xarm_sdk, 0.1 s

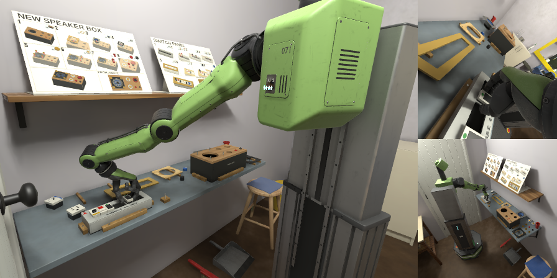R 418 -464 820, -6 15 -99, -93 -36 0, 27, tips 15 26 124, 24 68 125, 7 69 125, -10 43 55. Base. Camera 455 365 1271, -41 -88 -25, -91 42 3
arm.set_servo_cartesian([417.5, -463.7, 819.7, -180.0, 9.4, -68.7])
arm.set_gripper_position(243)
arm.move_thumb(15.4, 26.1, 124.3)
arm.move_index(24.1, 68.4, 125.4)
arm.move_middle(7.0, 68.6, 124.8)
arm.move_ring(-10.1, 43.0, 55.4)
base.move(0.0, 0.0, 0.0)

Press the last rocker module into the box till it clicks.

arm.set_servo_cartesian([417.5, -463.9, 819.8, -179.9, 9.3, -68.7])
arm.set_gripper_position(261)
arm.move_thumb(15.5, 24.2, 124.3)
arm.move_index(24.2, 69.0, 125.4)
arm.move_middle(7.0, 69.1, 124.8)
arm.move_ring(-10.1, 42.0, 60.4)
